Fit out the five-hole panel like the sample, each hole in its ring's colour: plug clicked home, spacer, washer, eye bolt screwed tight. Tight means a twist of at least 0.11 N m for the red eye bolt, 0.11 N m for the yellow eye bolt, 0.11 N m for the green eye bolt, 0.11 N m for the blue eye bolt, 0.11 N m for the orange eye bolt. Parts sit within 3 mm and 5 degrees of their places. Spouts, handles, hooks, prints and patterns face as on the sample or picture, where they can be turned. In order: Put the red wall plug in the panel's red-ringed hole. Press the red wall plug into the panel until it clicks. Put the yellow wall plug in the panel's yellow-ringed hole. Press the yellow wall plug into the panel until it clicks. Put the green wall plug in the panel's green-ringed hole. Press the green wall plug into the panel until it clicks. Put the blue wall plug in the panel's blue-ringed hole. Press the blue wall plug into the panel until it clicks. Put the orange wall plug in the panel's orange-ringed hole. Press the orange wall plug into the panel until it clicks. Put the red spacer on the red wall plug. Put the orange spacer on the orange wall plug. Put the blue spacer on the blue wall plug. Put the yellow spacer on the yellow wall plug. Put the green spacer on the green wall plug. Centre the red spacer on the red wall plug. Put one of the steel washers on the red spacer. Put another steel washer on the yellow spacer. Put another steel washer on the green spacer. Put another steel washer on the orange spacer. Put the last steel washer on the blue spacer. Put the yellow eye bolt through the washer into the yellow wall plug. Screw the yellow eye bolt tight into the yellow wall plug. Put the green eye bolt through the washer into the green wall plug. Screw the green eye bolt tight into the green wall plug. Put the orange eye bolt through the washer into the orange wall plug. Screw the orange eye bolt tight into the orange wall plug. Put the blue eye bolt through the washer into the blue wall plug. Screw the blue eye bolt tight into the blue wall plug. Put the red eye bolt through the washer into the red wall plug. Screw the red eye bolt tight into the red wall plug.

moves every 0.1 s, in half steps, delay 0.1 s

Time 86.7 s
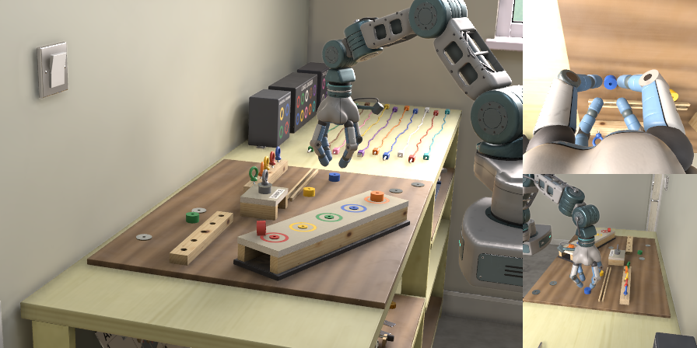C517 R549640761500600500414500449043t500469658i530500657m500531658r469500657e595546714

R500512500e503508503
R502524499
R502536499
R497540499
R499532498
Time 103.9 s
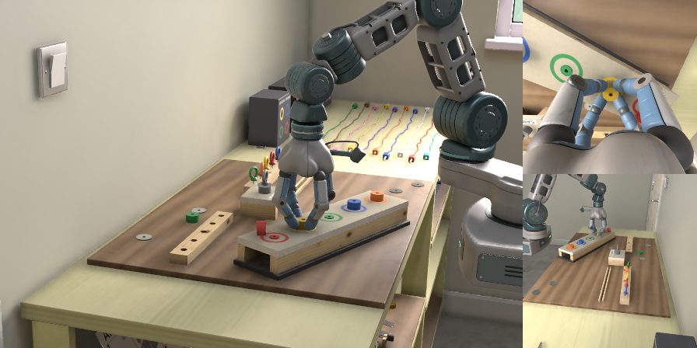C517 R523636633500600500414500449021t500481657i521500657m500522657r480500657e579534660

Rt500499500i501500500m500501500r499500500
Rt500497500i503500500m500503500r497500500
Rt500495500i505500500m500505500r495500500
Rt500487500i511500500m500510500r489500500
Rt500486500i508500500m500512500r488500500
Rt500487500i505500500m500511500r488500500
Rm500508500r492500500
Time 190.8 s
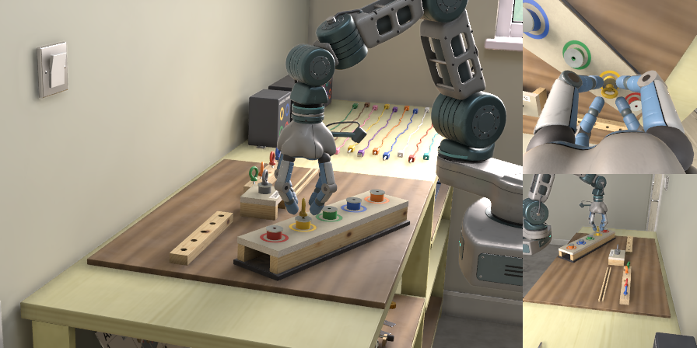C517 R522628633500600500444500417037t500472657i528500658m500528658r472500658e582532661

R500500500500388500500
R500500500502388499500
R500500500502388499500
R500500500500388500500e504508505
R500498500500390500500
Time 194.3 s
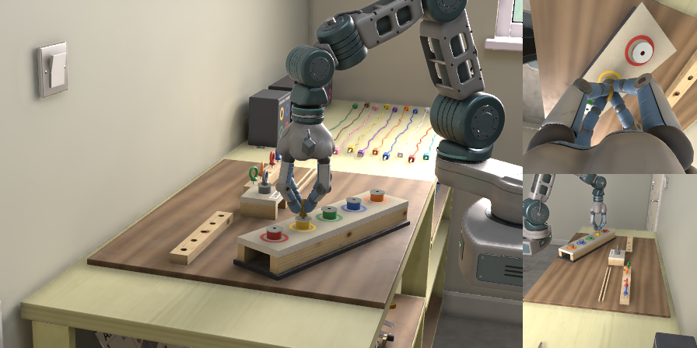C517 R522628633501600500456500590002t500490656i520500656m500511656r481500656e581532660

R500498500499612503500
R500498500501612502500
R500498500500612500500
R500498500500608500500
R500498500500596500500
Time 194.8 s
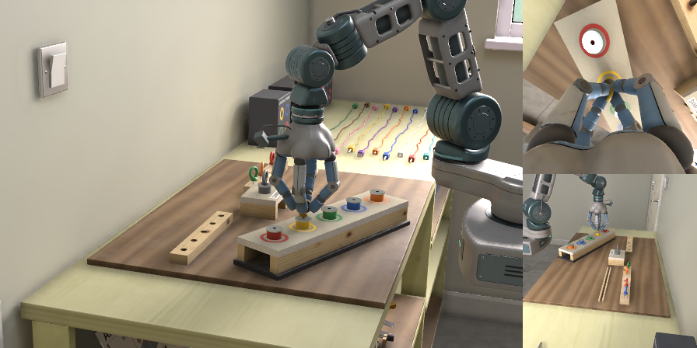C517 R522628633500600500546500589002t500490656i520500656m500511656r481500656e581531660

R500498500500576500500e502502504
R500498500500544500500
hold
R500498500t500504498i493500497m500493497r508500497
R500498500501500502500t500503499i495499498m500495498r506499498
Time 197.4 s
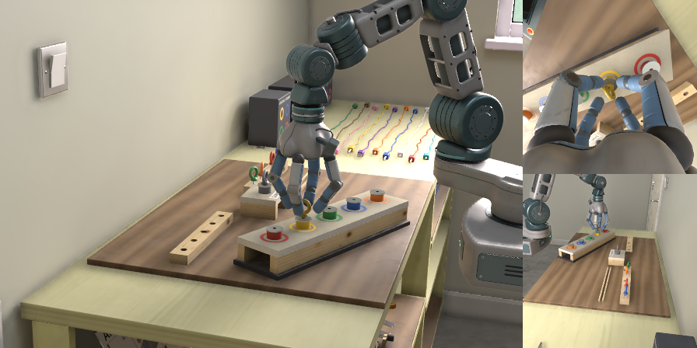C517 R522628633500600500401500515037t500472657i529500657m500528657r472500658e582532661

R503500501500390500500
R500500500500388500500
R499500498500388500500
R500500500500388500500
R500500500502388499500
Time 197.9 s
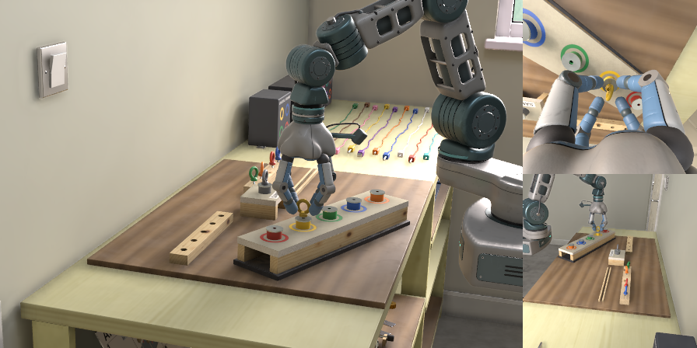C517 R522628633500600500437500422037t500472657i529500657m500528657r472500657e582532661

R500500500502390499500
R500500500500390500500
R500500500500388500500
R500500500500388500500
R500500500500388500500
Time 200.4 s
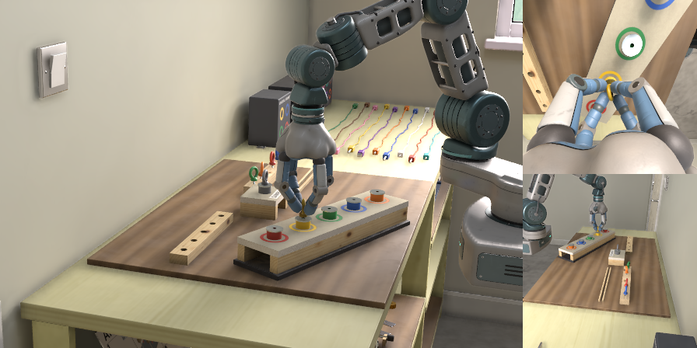C517 R522628634500600500529500404022t500480658i513500658m500521658r486500657e582533661

R500500500500612500500t500505498i496500497m500494497r504500498
R500500500500612500500t500508496i492500494m500489495r509500496
R500500500500610500500t500510495i488500493m500486494r512500494
R500500500500610500500r510500495
R500498500498612501500i489500494r508500496
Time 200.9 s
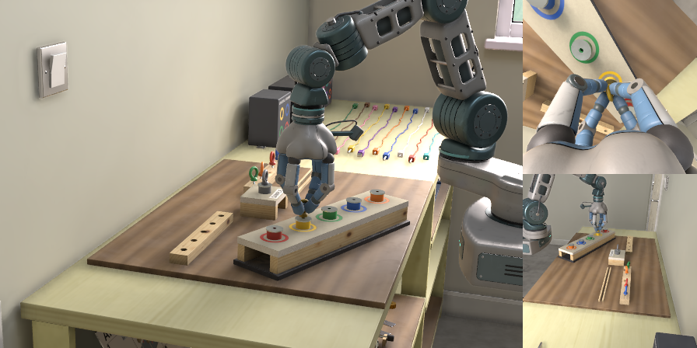C517 R523628633500600501432500426019t500481657i510500657m500519657r489500656e582532661

R498498501498612501500
R498498501500612500500i490500494
R500498500500612500500
R500498500500612500500e501504502
R501498502500612500500
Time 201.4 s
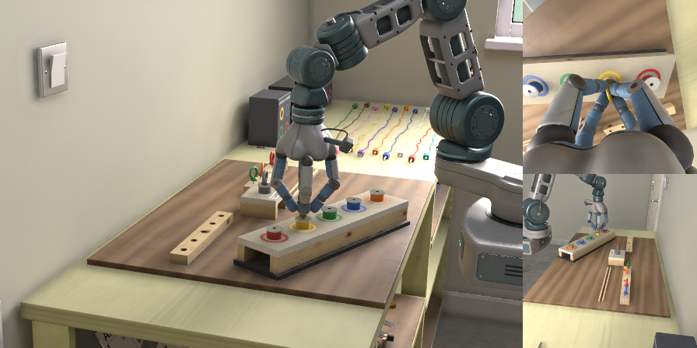C517 R522628633500600500402500522019t500481657i510500657m500519657r489500656e582532661

R501498502500612500500
R500498500500612500500
R501498502500612500500
R501498502498612501500
R501498502498612501500
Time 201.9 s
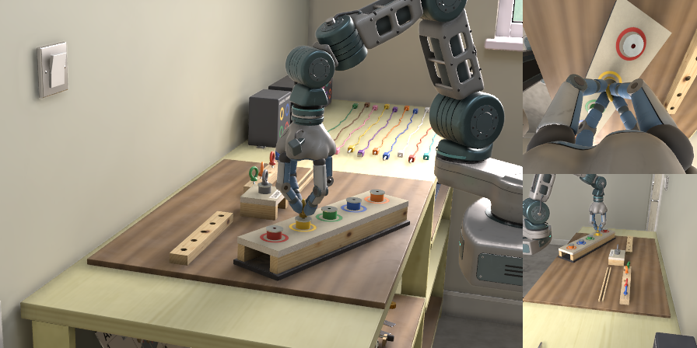C517 R522628633500600501470499595019t500481657i510500657m500519657r489500656e581531660

R501498502500612500500
R500498500500610500500
R502498499500608500500i491500495m500488494
R503498501498594501500e502504504
R502498499500572500500
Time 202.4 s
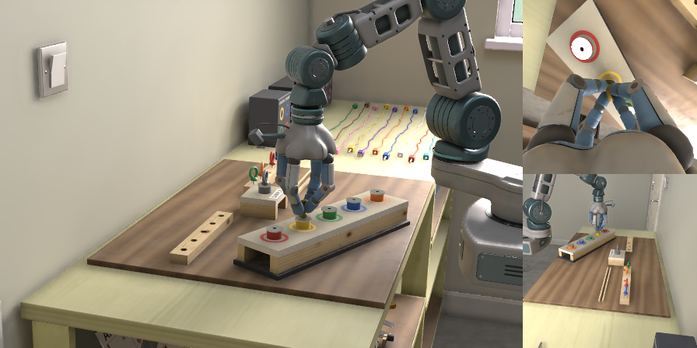C517 R522628633500600500565500576019t500481657i510500657m500519657r489500656e581531660

R502498499500540500500
R500498500500514500500
hold
hold
R502498499500498500500t500504498i496500498m500494497r504500498
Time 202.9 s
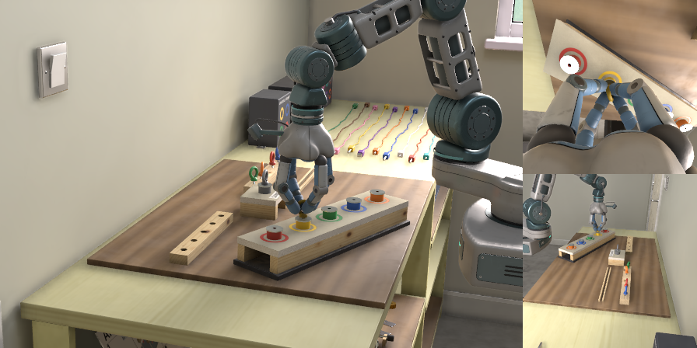C517 R522628633500600500582500557019t500481657i510500657m500519657r489500656e581531660

R502498499500492500500t500499500i501500500m500500501r499500500
R502498499500476500500t500498500i502500500m500502500r498500500
R500498500500456500500t500496500i504500500m500504500r496500500
R500500500500426500500t500490500i516500499m500510499r486500500
R500500500500402500500t500491500i518500499m500510500r483500500
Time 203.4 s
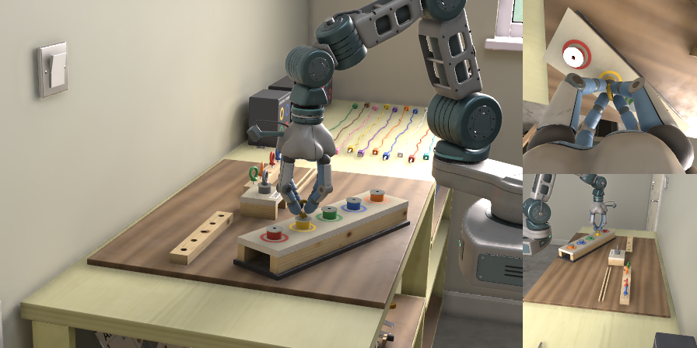C517 R522628633500600500558499581028t500476657i516500657m500523657r484500656e581531660

R500500500500392500500t500496500i518500499m500505500r484500500
R500500500500390500500i507500500r493500501
R500500500500388500500i500500501r499500501
R500500500500388500500
R500500500499388498500
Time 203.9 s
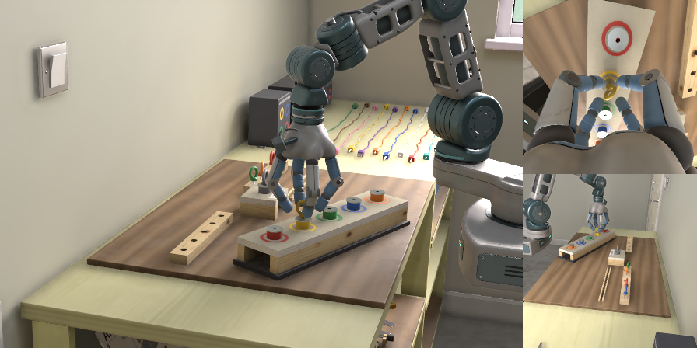C517 R522628633500600501461499592037t500472657i529500657m500528657r471500657e581531660

R500500500499388498500
R501500502500390500500
R501500502500390500500
R500500500500388500500
R500500500500388500500e500510504
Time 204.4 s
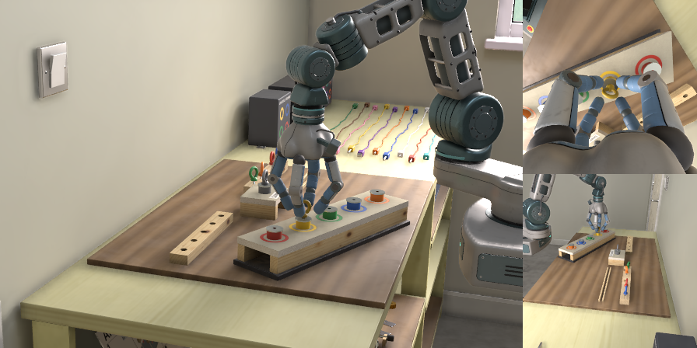C517 R522628633500600500401500512037t500472657i528500658m500528657r472500657e581531661

R500500500500388500500
R501498502500390500500
R499500498500390500500
R499500498502388499500
R500500500500388500500
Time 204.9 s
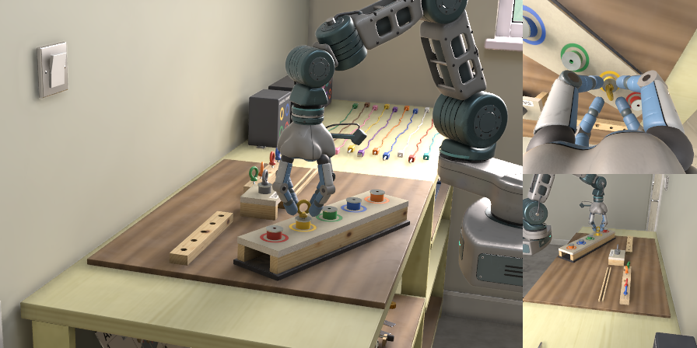C517 R522628633500600500439500421037t500472657i528500658m500528657r472500657e582532661

R500500500500388500500
R501500502500388500500
R500500500500388500500
R500500500500390500500
R500500500501390502500
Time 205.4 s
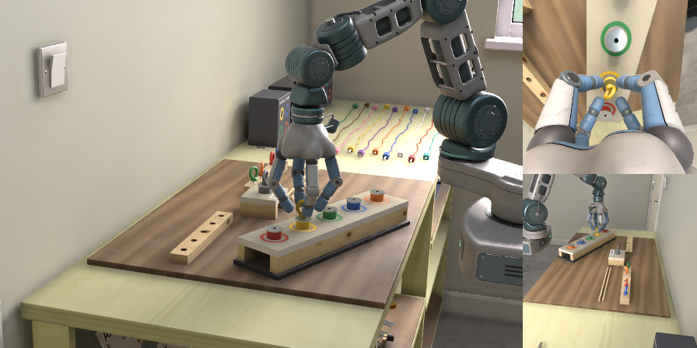C517 R522628633500600500538500407037t500472657i528500658m500528657r472500657e581532661

R500498500501388502500
R500500500500388500500
R500500500500388500500
R500500500500394500500t500504500i495500500m500495500r505500500
R500500500500416500500
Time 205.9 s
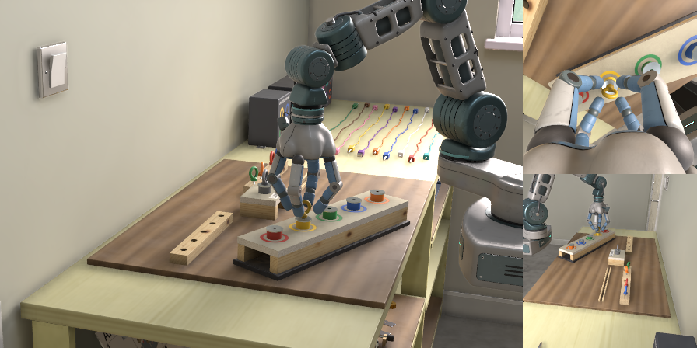C517 R522628633500600500600500492034t500474657i526500658m500526657r473500657e582532661

R500500500500442500500t500505500i495500500r505500500e501506502
R500500500500470500500t500505500i495500500m500495500r505500500
Rt500505500i495500500m500495500r505500500
R500500500500502500500t500499500i495500500m500495500r505500500
R500500500500506500500i495500500m500500499r505500500
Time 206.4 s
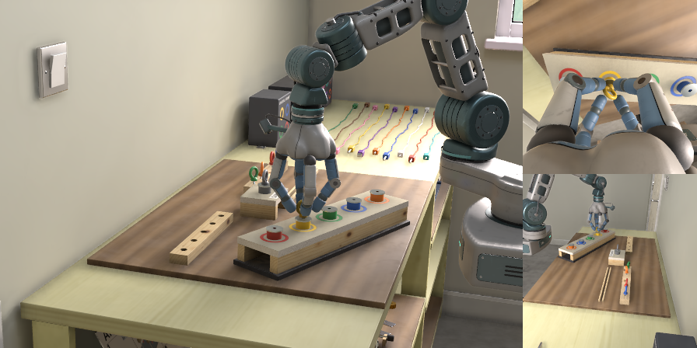C517 R522628633500600500599500511027t500477658i520500658m500523658r480500658e582533661

R500500500500522500500t500499499i495500500m500500499r505500500
R500500500500544500500i495500500r505500500
R500500500500574500500i495500500r505500500
R500500500501598502500i494500500r505500500
R500500500500608500500i494500500r505500500
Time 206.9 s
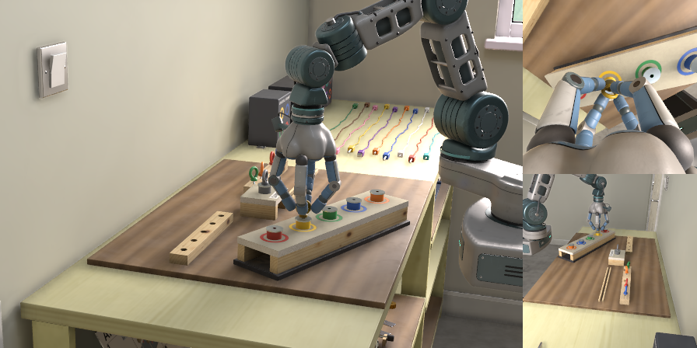C517 R522628633500600500592500460028t500476657i514500658m500523657r486500658e582533661

R500500500500612500500t500501499i497500498m500498499r503500498
R500500500500612500500t500504498i493500495m500493497r507500496
R500500500500612500500t500507497i489500493m500489495r511500493e501504502
R500500500500612500500i488500493m500489495r511500493
R500498500500612500500
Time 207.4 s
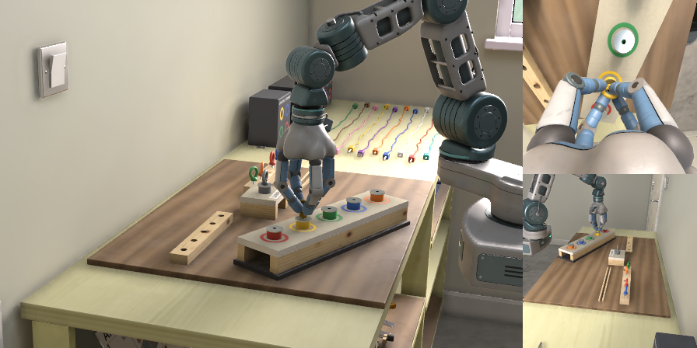C517 R522628633500600500512500401021t500480655i511500657m500519656r490500656e582533661

R500498500500612500500i490500494r509500495
R500498500500612500500
R500498500500612500500
R500498500500610500500
R501498502498610501500
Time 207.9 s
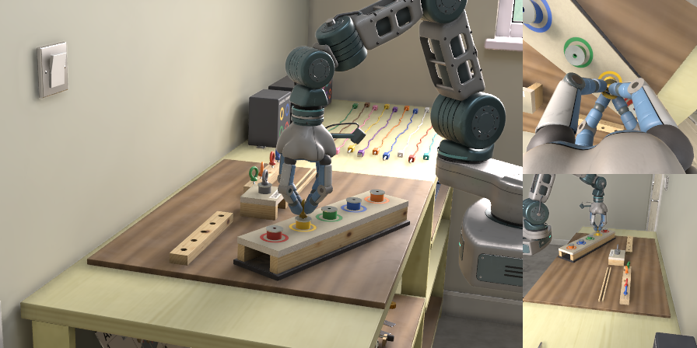C517 R522629633500600501420500439020t500480655i510500656m500519656r490500656e581532660

R501498502498612501500
R500498500500612500500e501502502
R500498500500612500500
R501498502500612500500
R500498500500612500500
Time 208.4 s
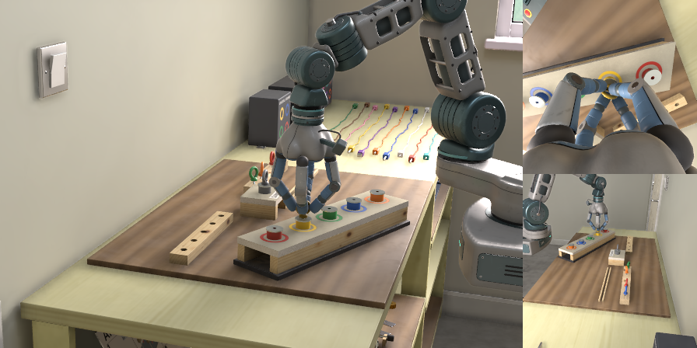C517 R522629633500600500408500538020t500480655i511500656m500519656r490500656e581532661

R500498500500612500500
R502498499498612501500
R502498499498612501500
R500498500500610500500
R500498500500610500500e502504504
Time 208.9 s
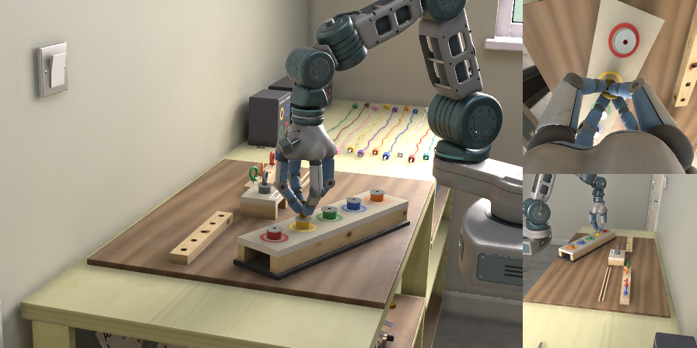C517 R522629633500600500486500599020t500480655i510500656m500519656r490500656e581531660

R500498500500612500500
R502498499500612500500r508500496
R500498500500608500500t500504498
R500498500500586500500
R500498500500558500500
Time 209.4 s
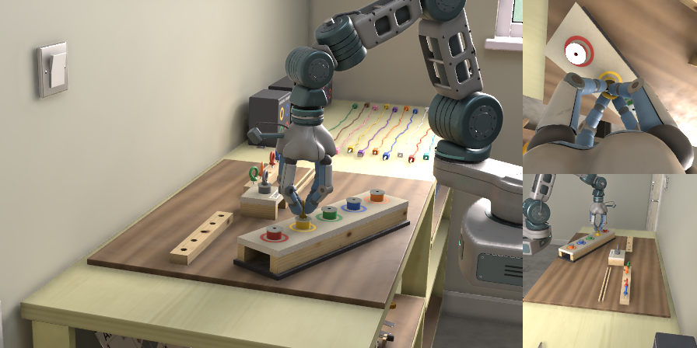C517 R522629633500600500573500568020t500480655i511500656m500519656r490500656e581531660

R500498500500530500500
hold
hold
hold
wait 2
R500496500
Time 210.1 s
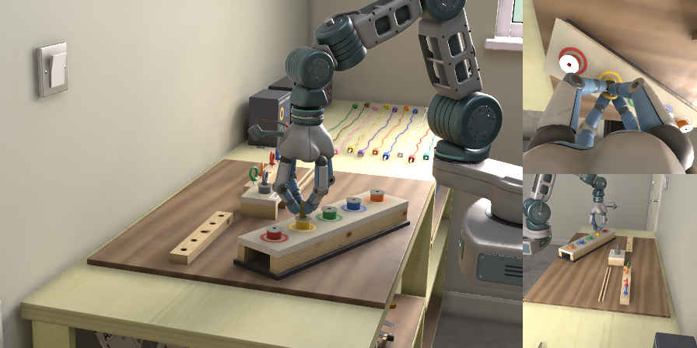C517 R522629633500600500582500558020t500480655i511500656m500519656r490500656e581531660

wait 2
Rt500503499i493500496m500493497r506500497
R500496500500494500500t500501500i498500499m500498499r502500499
R500496500500470500500t500499500i501500500m500501500r499500500
R500496500501442502500t500497500i503500500m500503500r497500500
R500498500500416500500t500495500i505500500m500505500r495500500
R502500499500398500500t500491501i516500500m500508500r483500500
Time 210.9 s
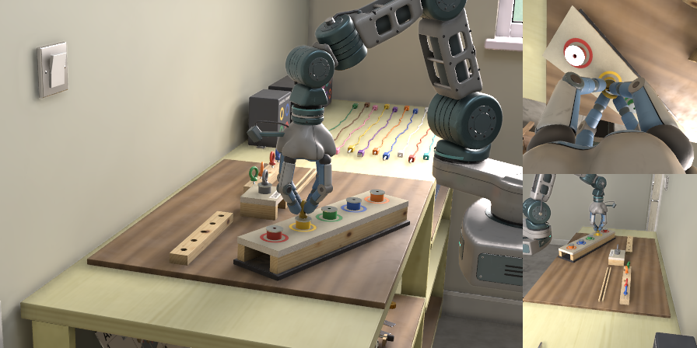C517 R522628633500600500553500585027t500476656i513500657m500522656r487500657e581531660

R500502500500390500500t500490501m500509501r485500501
R500500500500390500500t500495501i511500501m500504501
R500500500500390500500t500502501
R501500502500388500500
R501500502500388500500i501500500
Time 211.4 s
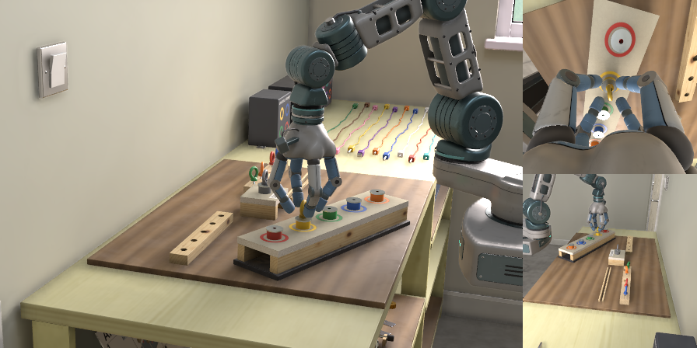C517 R522628633500600500454500589039t500471657i527500657m500529657r472500658e581531660

R500500500500388500500
R500500500502388499500e501506502
R500500500502388499500
R500500500500390500500
R500500500500390500500
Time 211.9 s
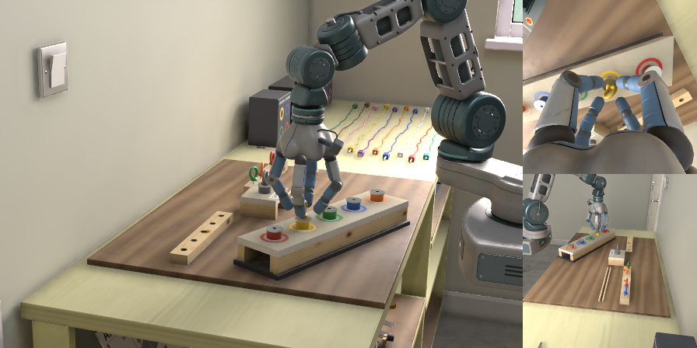C517 R522628633500600500400500506037t500472658i528500657m500528657r472500658e581532661

R500500500500388500500
R502498499500388500500
R500500500502388499500
R500500500502388499500
R500500500500390500500
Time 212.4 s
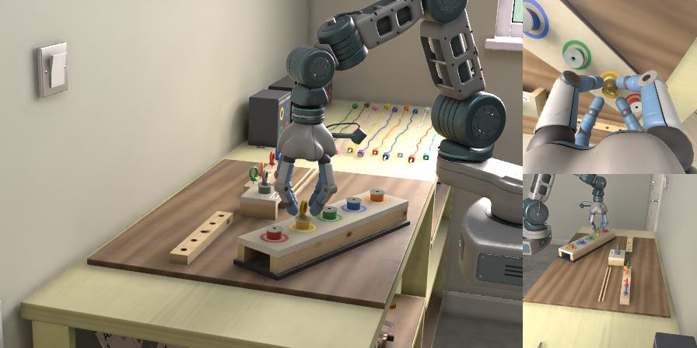C517 R522628633500600500445500416037t500472658i528500657m500528657r472500658e581532661

R500500500500390500500
R500500500500388500500
R500500500500388500500e502508504
R501500502500390500500
R501498502500390500500
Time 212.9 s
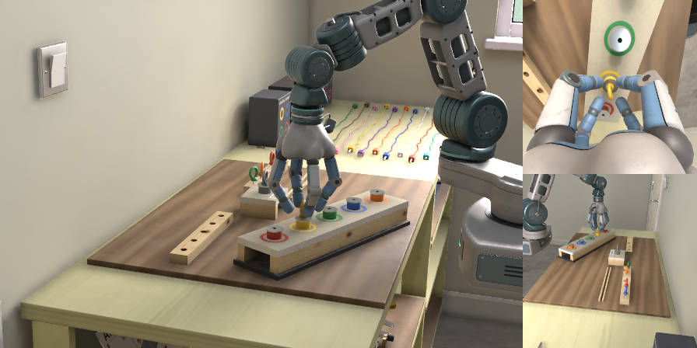C517 R523628634500600500544500410037t500472658i528500657m500528657r472500658e582533661

R499498498500388500500
R499500498501388502500
R500500500501388502500
R500500500500392500500t500505500i495500500m500496500r505500500
R500500500500408500500
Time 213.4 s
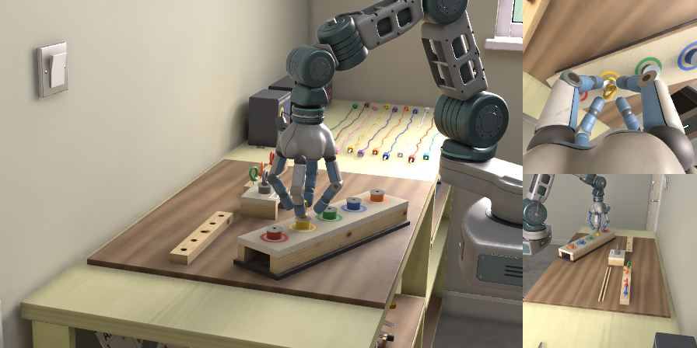C517 R522628633500600500600500492036t500473658i527500657m500528657r473500658e582533661

R500500500500428500500t500505500m500496500r505500500
R500500500500460500500t500505500i495500500m500496500r505500500
R500500500t500505500i495500500m500496500r505500500
R500500500500502500500t500505500m500496500r505500500
R500500500500510500500t500505500i495500500m500496500r505500500
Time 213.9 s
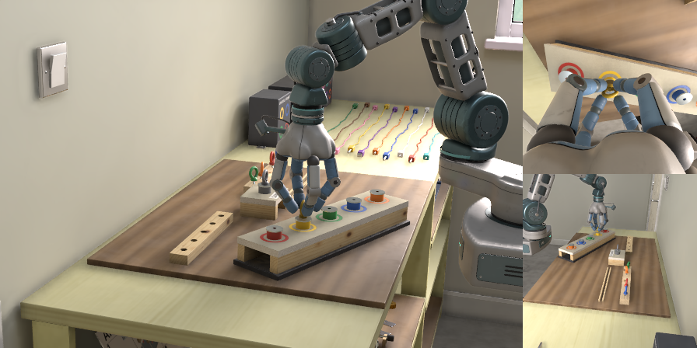C517 R522628633500600500597500524022t500481658i520500657m500522657r480500658e582533661

R500500500500534500500t500505500i495500500m500496500r505500500
R500500500500564500500t500505500i500500499m500496501r501500500
R500500500500588500500t500506499i501500499m500496500r500500499
R500500500500604500500t500501500m500495500
R500500500500610500500m500494500e501504502
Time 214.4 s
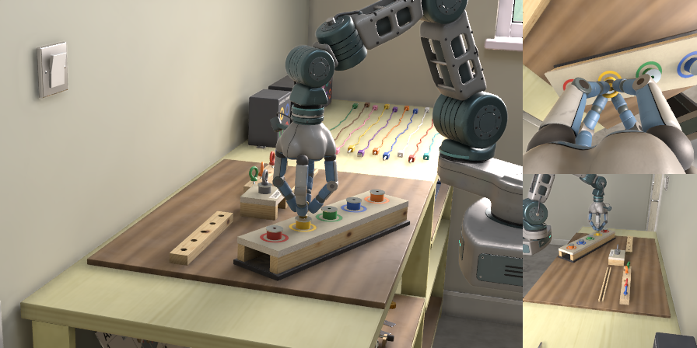C517 R522628633500600500588500453010t500487658i521500657m500515657r480500658e582532661

R500500500500612500500
R501500502500612500500m500495500
R500502500500612500500m500494499
R500500500500612500500t500502499i498500500m500497499r504500499
R501500502500612500500t500505497i493500497m500494496r508500496
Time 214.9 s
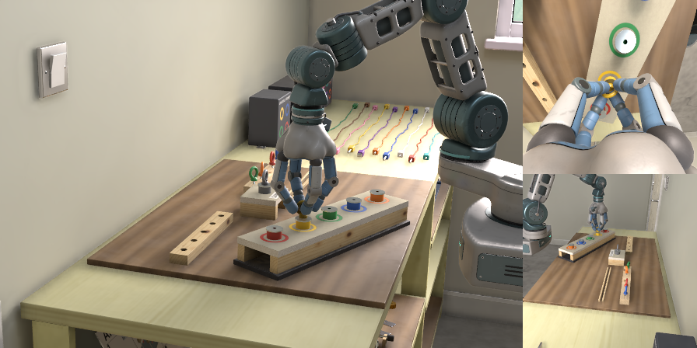C517 R522628633500600500515500401005t500486658i521500658m500511658r479500658e582532661

R501500502500612500500t500508496i489500495m500490494r513500494
R501500502500612500500t500508496i487500494m500488493r514500493
R500500500500612500500
R500500500500612500500e501504502
R500498500500612500500m500490494
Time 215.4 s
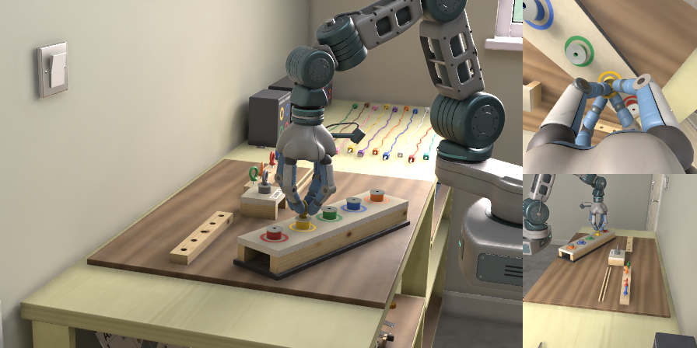C517 R522629633500600501422500438001t500489657i520500657m500509657r481500657e581532661

R503498501498610501500
R502500499498610501500
R502498499500612500500
R500498500500612500500
R500498500500612500500
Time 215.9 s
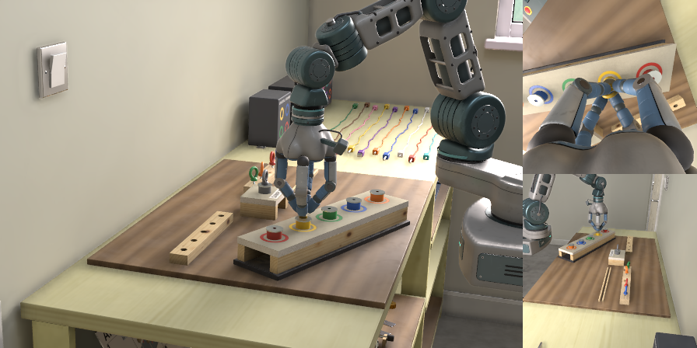C517 R522629633500600500407500536001t500489656i520500657m500509657r481500657e581532661

R500498500500612500500
R500500500500612500500
R500498500500612500500e502502504
R500498500500612500500
R500498500501610502500
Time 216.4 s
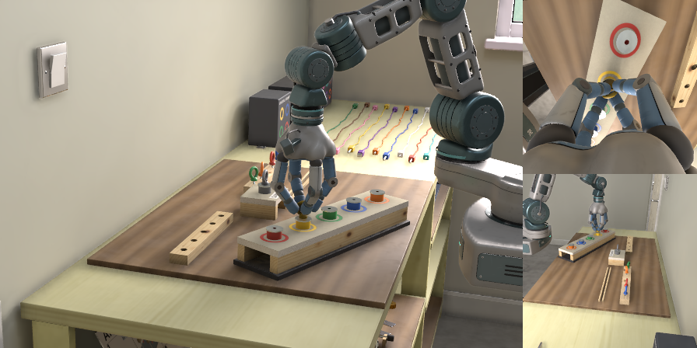C517 R522629634500600500484500599001t500489657i520500657m500509657r481500657e581532661

R500500500501608502500
R500498500498598501500
R500498500498580501500
R500498500500546500500
R500498500500516500500
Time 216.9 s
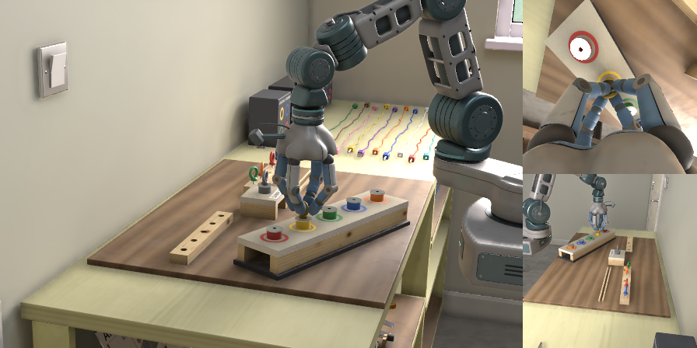C517 R522629633500600500557500582001t500489657i520500657m500509657r481500657e581531660

Rt500505498i490501495m500493496r511501495
R500498500500500500500t500503499i491501496m500495497r509501496
Ri493501497m500496498r507501497
R500498500500498500500t500501499i498500499m500498499r503500499
R500498500500490500500t500499500i501500500m500501500r499500500
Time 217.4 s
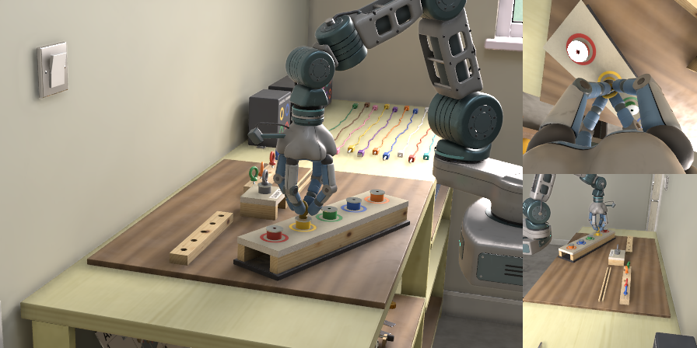C517 R522629633500600500558500582003t500488657i520500657m500510657r480500658e581531660

R500500500500462500500t500497500i503500500m500503500r497500500
R500500500500432500500t500495500i505500500m500504500r495500500
R500498500500408500500t500484500i513500500m500518500r487500500
R500498500500396500500t500482499i509500500m500520499r491500500
R500500500500390500500i503500500m500519498r497500499
